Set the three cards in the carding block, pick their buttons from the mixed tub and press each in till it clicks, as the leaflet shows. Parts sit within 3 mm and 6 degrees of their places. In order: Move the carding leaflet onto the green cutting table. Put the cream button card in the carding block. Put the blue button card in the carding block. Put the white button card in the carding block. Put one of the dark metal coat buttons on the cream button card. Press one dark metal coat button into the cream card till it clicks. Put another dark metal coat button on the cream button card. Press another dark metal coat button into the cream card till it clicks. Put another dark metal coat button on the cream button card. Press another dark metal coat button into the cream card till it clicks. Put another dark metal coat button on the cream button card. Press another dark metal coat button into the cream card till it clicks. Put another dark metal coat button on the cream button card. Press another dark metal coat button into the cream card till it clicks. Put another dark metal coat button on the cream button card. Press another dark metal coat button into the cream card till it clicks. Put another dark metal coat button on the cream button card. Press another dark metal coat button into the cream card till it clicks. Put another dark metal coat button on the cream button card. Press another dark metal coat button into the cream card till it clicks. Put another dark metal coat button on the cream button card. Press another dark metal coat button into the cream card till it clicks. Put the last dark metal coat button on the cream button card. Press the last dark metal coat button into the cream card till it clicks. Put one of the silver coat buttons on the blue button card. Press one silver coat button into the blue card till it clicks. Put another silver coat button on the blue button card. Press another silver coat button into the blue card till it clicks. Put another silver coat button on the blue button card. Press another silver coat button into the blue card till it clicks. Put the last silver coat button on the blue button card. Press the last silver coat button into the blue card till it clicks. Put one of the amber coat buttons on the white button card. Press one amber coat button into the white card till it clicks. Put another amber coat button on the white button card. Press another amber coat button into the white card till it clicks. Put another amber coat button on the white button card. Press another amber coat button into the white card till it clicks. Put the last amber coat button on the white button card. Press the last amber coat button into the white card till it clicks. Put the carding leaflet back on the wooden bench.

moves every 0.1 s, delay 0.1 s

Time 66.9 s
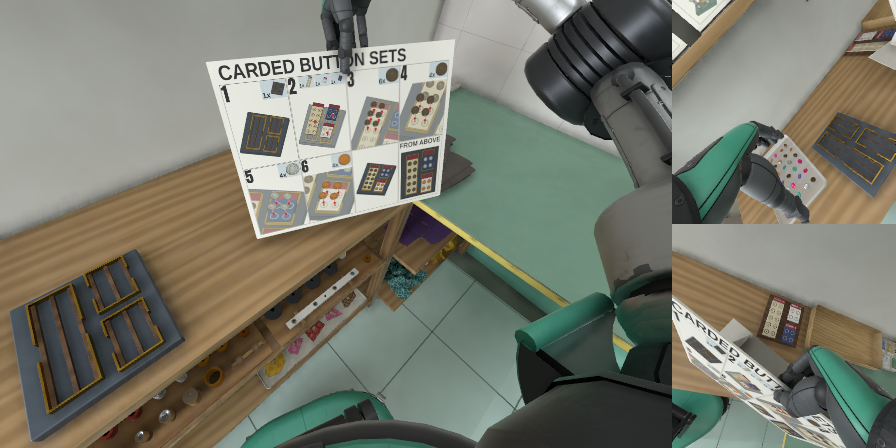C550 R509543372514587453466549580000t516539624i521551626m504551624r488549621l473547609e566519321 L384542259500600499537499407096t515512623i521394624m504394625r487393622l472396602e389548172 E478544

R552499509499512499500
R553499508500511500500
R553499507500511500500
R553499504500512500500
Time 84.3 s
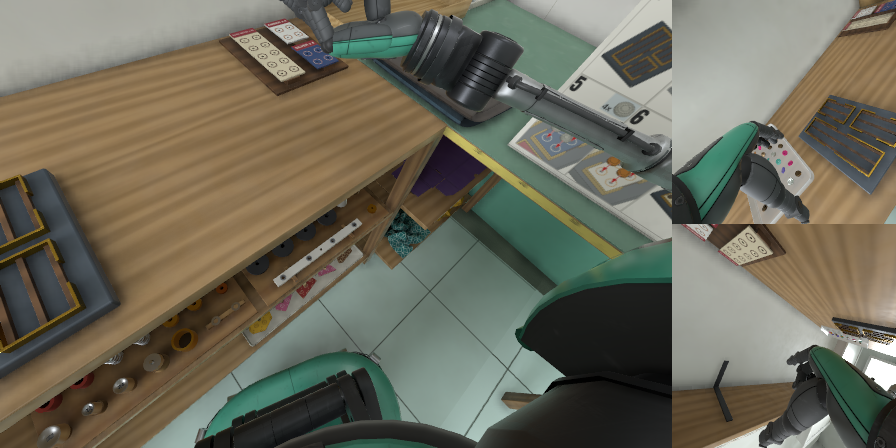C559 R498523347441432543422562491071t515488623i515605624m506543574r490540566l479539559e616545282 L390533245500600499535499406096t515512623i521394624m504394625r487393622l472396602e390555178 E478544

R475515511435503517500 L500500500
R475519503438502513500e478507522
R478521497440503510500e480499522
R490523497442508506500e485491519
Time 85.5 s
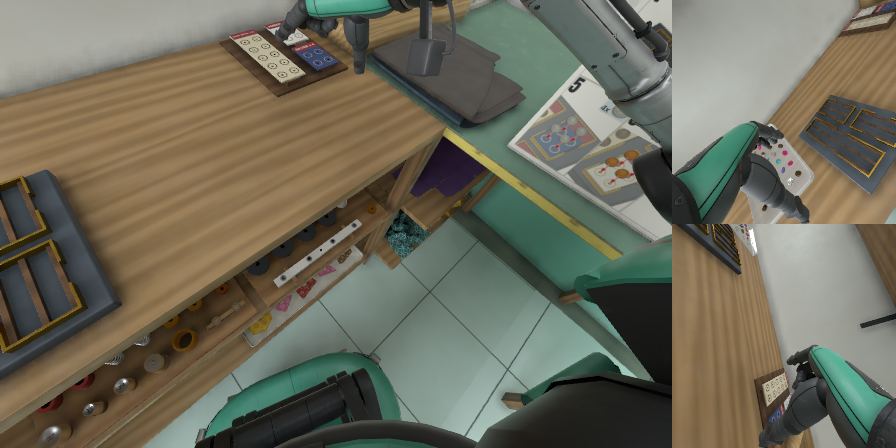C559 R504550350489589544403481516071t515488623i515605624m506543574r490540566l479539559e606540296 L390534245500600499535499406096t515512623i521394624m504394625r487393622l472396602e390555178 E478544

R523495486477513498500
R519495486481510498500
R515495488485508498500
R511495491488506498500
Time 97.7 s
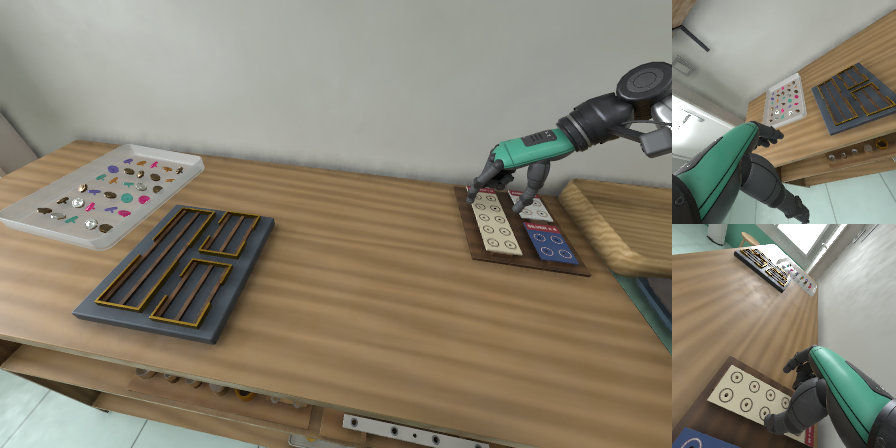C543 R578574347498600499402498522047t515504625i515589626m506543574r490540565l479539560e617547266 L398539269500600499509499400096t515512623i521394624m504394625r487393622l472396602e380560204 E494526

R508504504500496499500
hold
hold
hold
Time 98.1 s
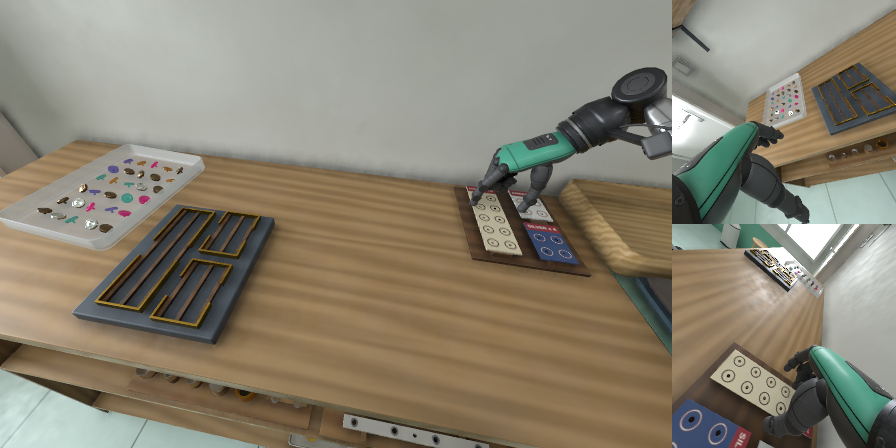C543 R581576349498600499401499517050t515502625i515591626m506543575r490540566l479539560e614548269 L398539269500600499509499400096t515512623i521394624m504394625r487393622l472396602e380560204 E494526

R499503500
R499508500
R499513500501501500500
R500514500
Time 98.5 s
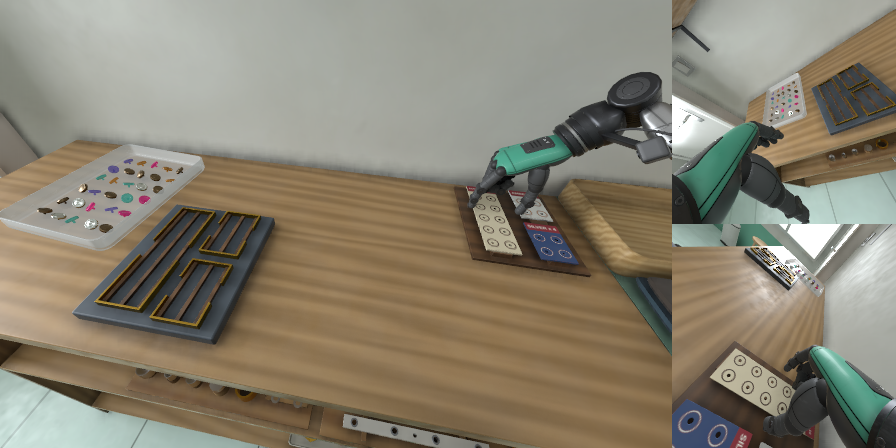C543 R581578349499600499401499517050t515502625i515591626m506543575r490540566l479539560e615548269 L398539269500600499509499400096t515512623i521394624m504394625r487393622l472396602e380560204 E494526

R500511500
R500508500
R500504500
hold
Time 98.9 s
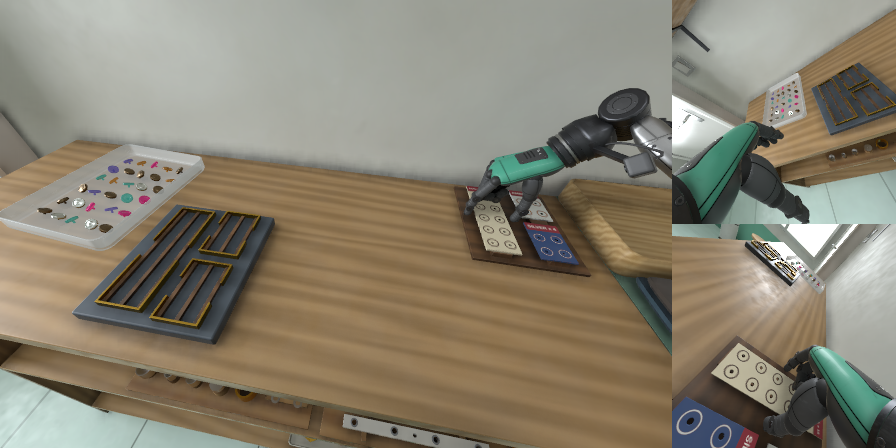C543 R581582349499600500402499518050t515502625i515591626m506543575r490540566l479539560e615550268 L398539269500600499509499400096t515512623i521394624m504394625r487393622l472396602e380560204 E494526

R500500500
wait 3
Rt500505500i500497500
Rt500510500i500492500
Rt500511500i500491500
Rt500499500i500502500
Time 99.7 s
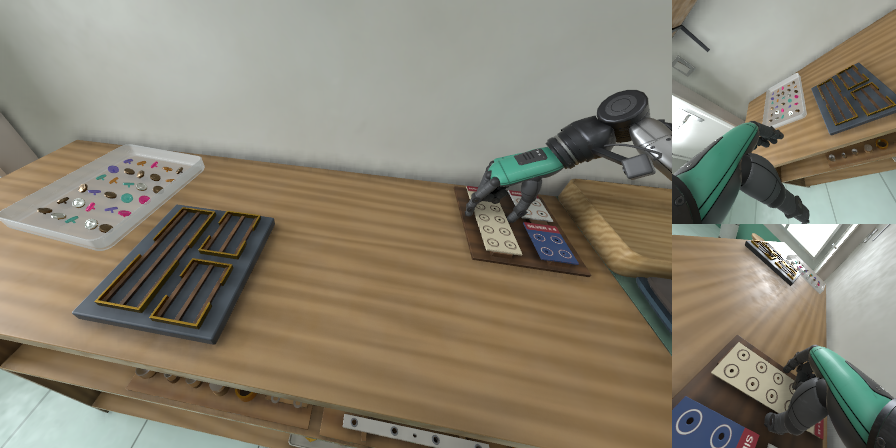C543 R581583349499600500402499518041t515509625i515585626m506543575r490540566l479539560e615550268 L398539269500600499509499400096t515512623i521394624m504394625r487393622l472396602e380560204 E494526

Rt500503500i500498500m500500498r500501498l500500499
Rm500500497r500500497l500500497
Rm500500497r500500497
Rt500499500i500501500m500500501r500500502l500500501
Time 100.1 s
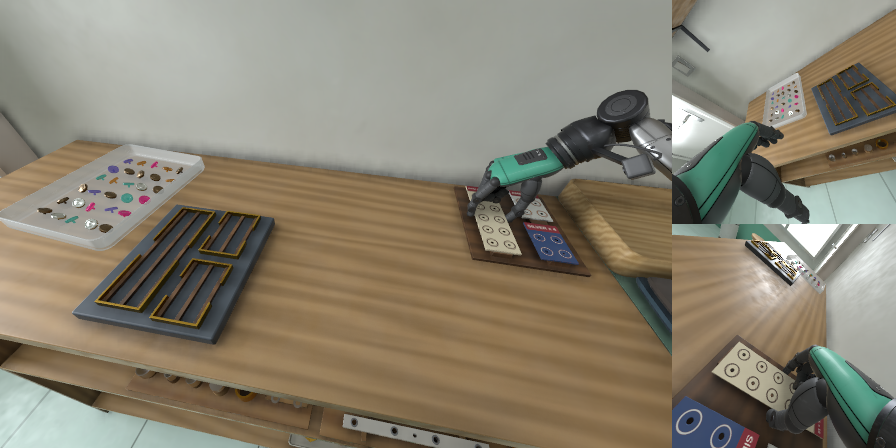C543 R581583349499600500402499518037t515512625i515583626m506543572r490540564l479539558e615550268 L398539269500600499509499400096t515512623i521394624m504394625r487393622l472396602e380560204 E494526

Rt500502500i500498500r500500502l500500501
Rt500503500m500500499r500501500l501500500
Rm500500497r500500497l501500498
R500497500i500497499l501500497
R500492500m500500497r500500497e501494501
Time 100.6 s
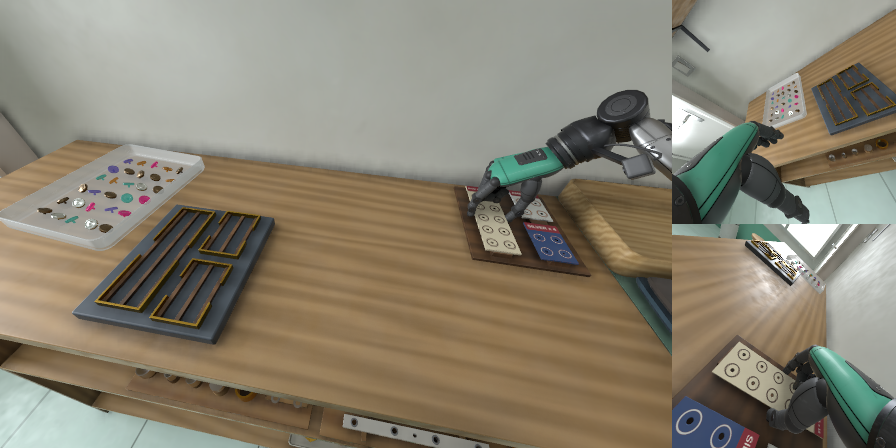C543 R581583349499600500402499518036t515512625i515583626m506544571r490540564l479539558e615550268 L398539269500600499509499400096t515512623i521394624m504394625r487393622l472396602e380560204 E494526

R497486499t500504500i500497500l500501498
R493481498t500505499i500496500r500501499
R479482495
R461487492r500501499
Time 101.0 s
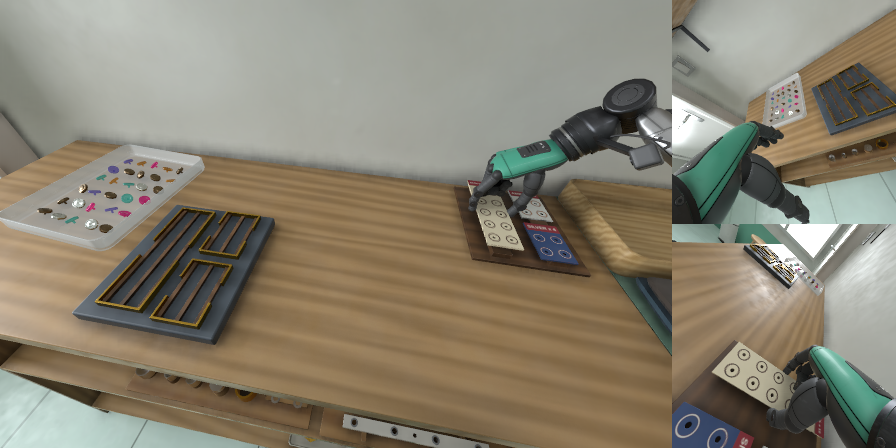C543 R580578349499600500402499518035t515513625i515583626m506544569r490540561l479540555e615548268 L398539269500600499509499400096t515512623i521394624m504394625r487393622l472396602e380560204 E494526

R446494489
R437498487499499501500
R434499486e490506510
R433500486e488506512
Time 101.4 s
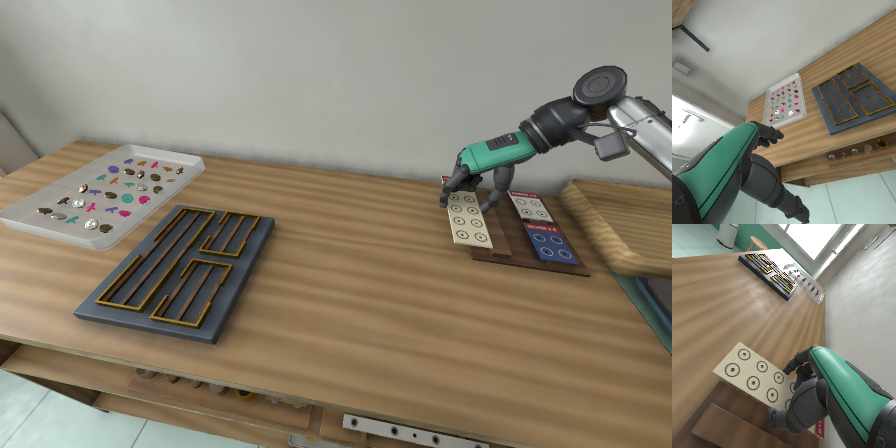C543 R560575345499600500401499517035t515513624i515583625m506543569r491541560l479540555e613550270 L398539269500600499509499400096t515512623i521394624m504394625r487393622l472396602e380560204 E494526

R434499487500500502500e485506515
R434500486
R434499486
R433499486
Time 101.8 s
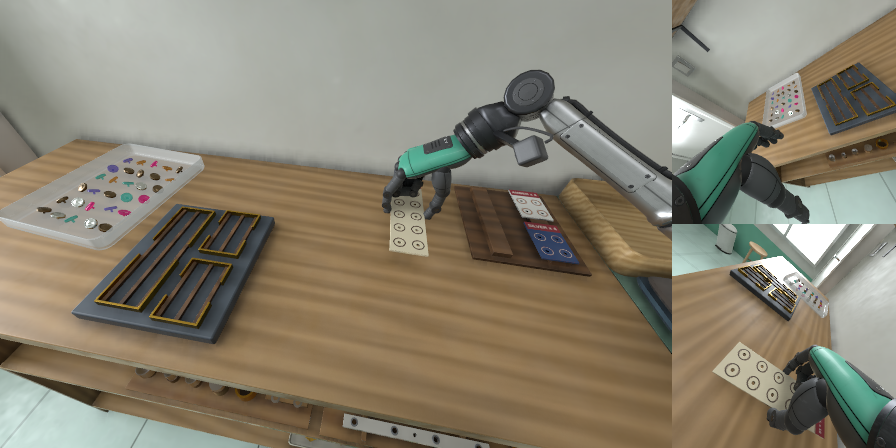C543 R533574339498600499401498517035t515513624i515583625m506543569r491541560l479540555e607552276 L398538269500600499509499400096t515512623i521394624m504394625r487393622l472396602e380560204 E494526

R433499486500500502500
R434499487
R434500487e463501520
R434500486e460499519
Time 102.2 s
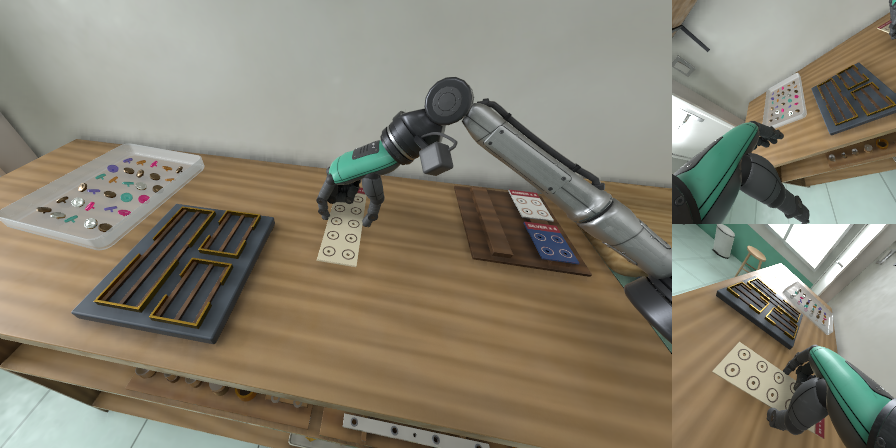C543 R505574334496600499401496517035t515513624i515583625m506543569r491541560l479540555e594555285 L398538269500600499509499400096t515512623i521394624m504394625r487393622l472396602e380560204 E494526

R434499486500500501500e457498518
R434500486500500502500
R434499487
R434499487
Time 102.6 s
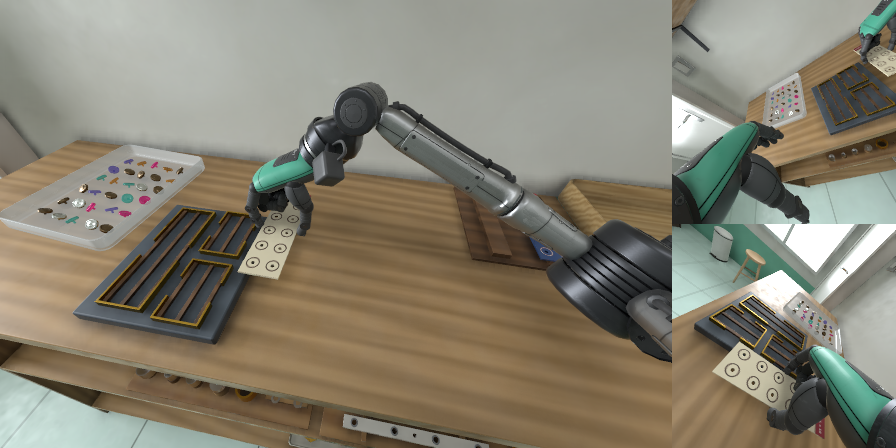C543 R478574328495600498401496517035t515513624i515583625m506543569r491541560l479540555e576554293 L398539269500600499509499400096t515512623i521394624m504394625r487393622l472396602e380560204 E494526

R433499487
R433499486500500502500
R440501488e451491499
R451504490e461490497
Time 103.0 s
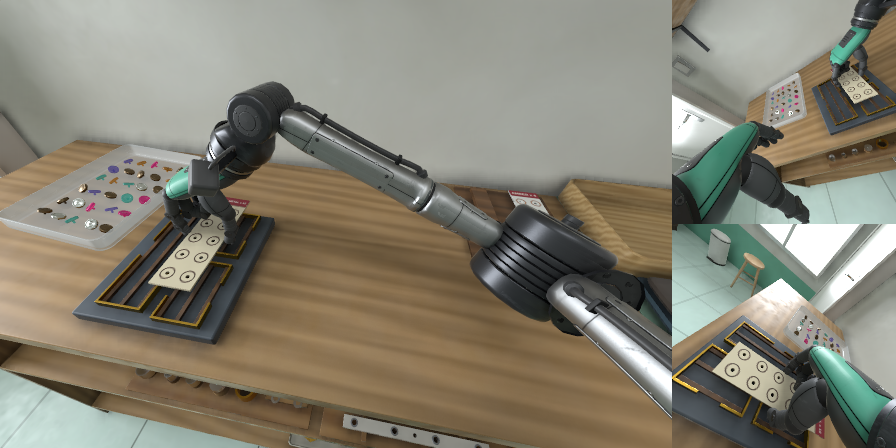C543 R451574322495600498401495516035t515513624i515583625m506543569r491541560l479540555e553552295 L398539269500600499509499400096t515512623i521394624m504394625r487393622l472396602e380560204 E494526

R467506494e475490498
R484507497e490494500
R496506501e500497501
hold
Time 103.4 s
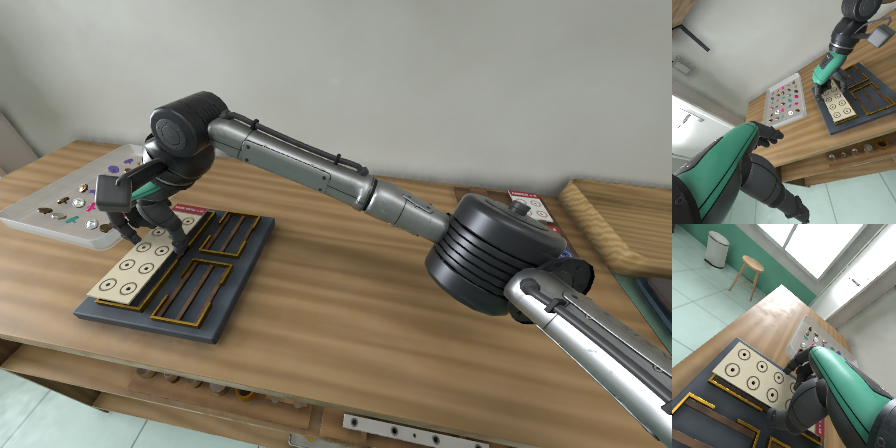C543 R436576319494600498402494516035t515513624i515583625m506543569r491541560l479540555e542548295 L398539269500600499509499400096t515512623i521394624m504394625r487393622l472396602e381560204 E494526

hold
hold
hold
R500502501501500501500
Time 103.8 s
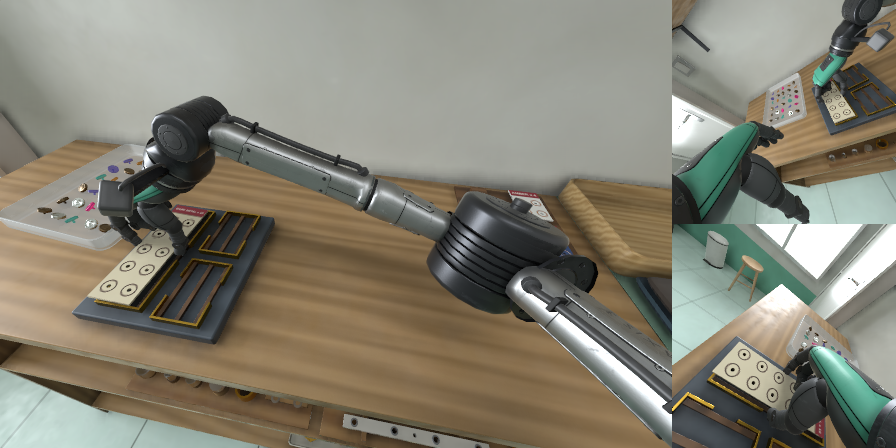C543 R436577319493600499402494517035t515513624i515583625m506543569r491541560l479540555e542548295 L398539269500600499509499400096t515512623i521394624m504394625r487393622l472396602e380560204 E494526

R500504501
R500505501501500501500
R501503501
R503502502
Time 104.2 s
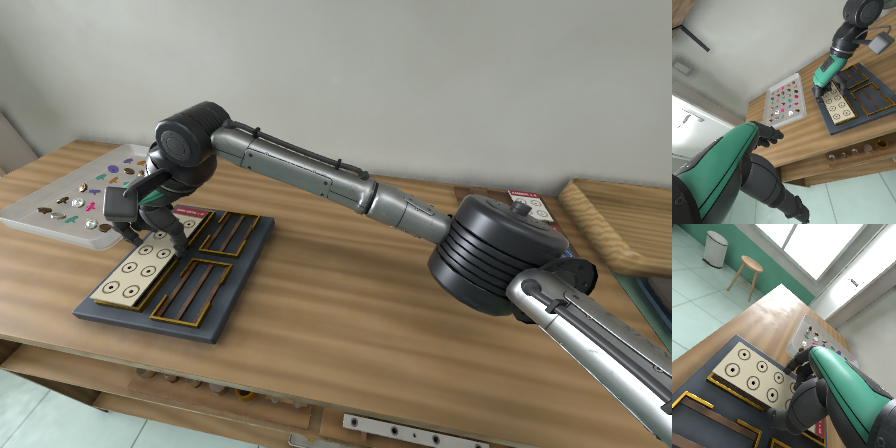C543 R435578320492600500402492516035t515513624i515583625m506543569r491541560l479540555e542549295 L398539269500600499509499400096t515512623i521394624m504394625r487393622l472396602e380560204 E494526

R505501503
R504501503500500497500
R501501501500500495500
R499501499500500495500e493491500
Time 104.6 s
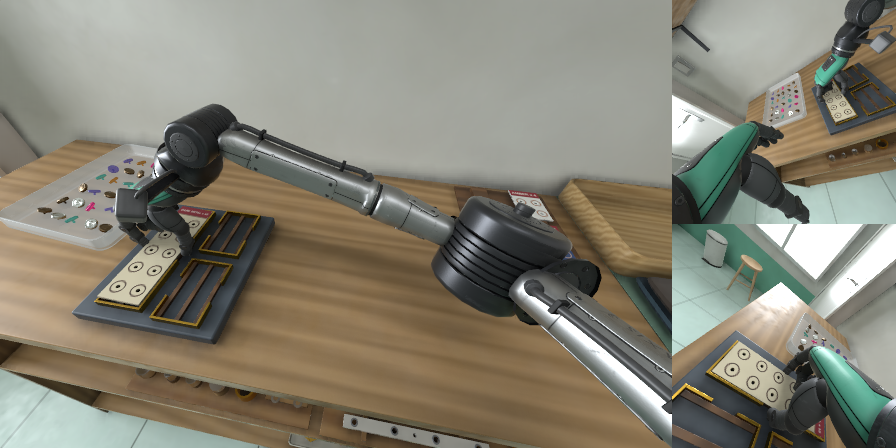C543 R437579321493600500402494516035t515513624i515583625m506543569r491541560l479540555e543549295 L398539269500600499509499400096t515512623i521394624m504394625r487393622l472396602e380560204 E494526

R499501499501500497500e497491501
Re499493501
hold
hold
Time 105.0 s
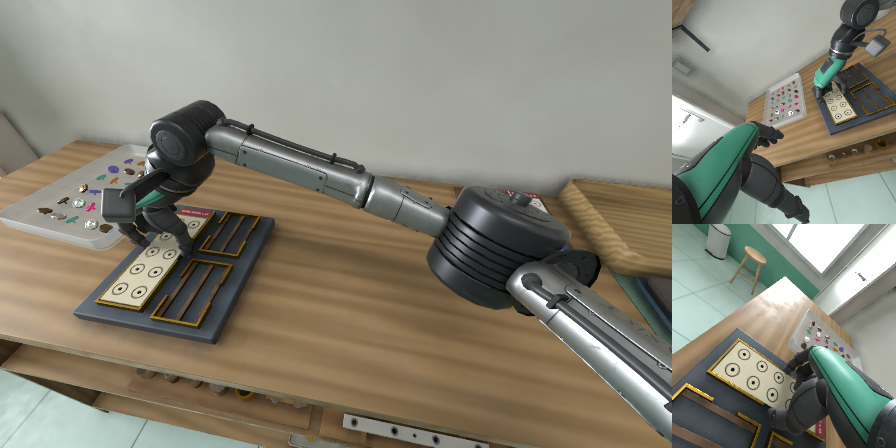C543 R437580321498600501401498516035t515513624i515583625m506543569r491541560l479540555e541546295 L398539269500600499509499400096t515512623i521394624m504394625r487393622l472396602e380560204 E494526

hold
Rt500502500i501498500
Rt501500500i500500501
Rt500499500i500501500
Rt500498500i500501500
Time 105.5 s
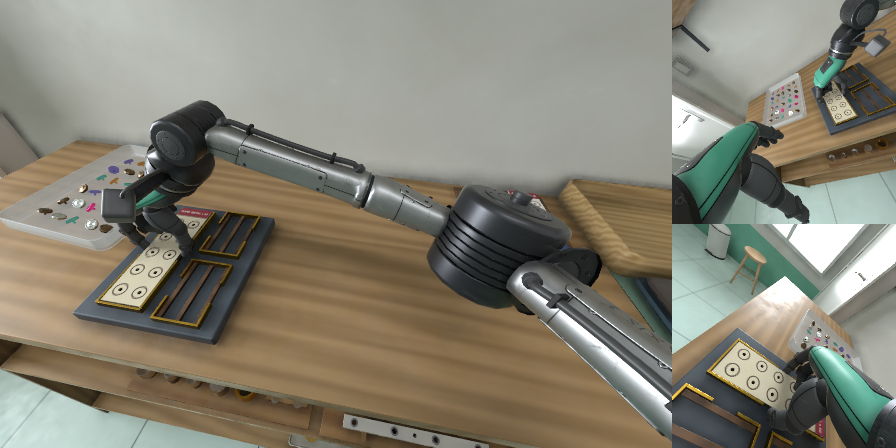C543 R437580321498600501401498516036t515513624i515584626m506543569r491541560l479540555e541546295 L398539269500600499509499400096t515512623i521394624m504394625r487393622l472396602e380560204 E494526

Rt500497500i500502499
Rt500496500i500503500
Rt500489500i500507500m500500502r500500502l500500502
Rt500489500i500505500m500500504l500499502
